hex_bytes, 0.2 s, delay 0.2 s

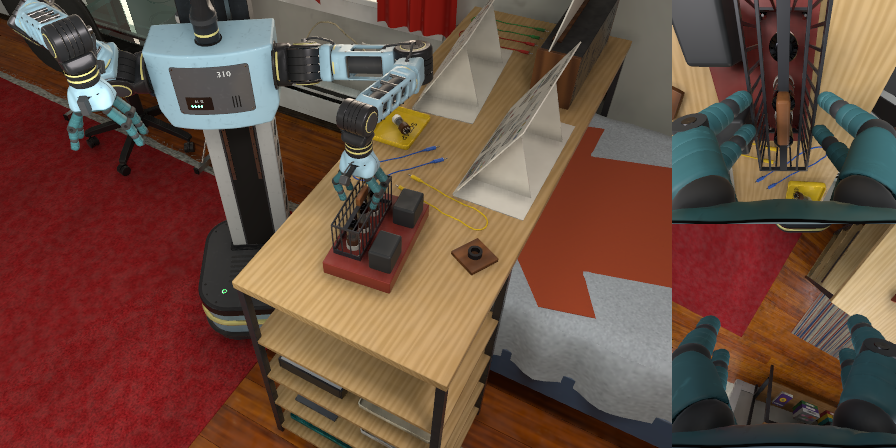R -509 773 993, 0 100 0, 100 0 2, 112, tips 19 -66 131, 19 66 131, -19 66 131, -19 -66 131. L -6 1010 1034, 0 100 0, -90 0 43, 59, tips 19 38 131, 19 -37 131, -19 -37 131, -19 38 131. Base. Camera 1969, -5 73 68, 100 6 0

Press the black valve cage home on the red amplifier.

8008008008008008000008008008008008008008008008008008008008007FA6D680080080076D800800800800800800800800800800800800800800800
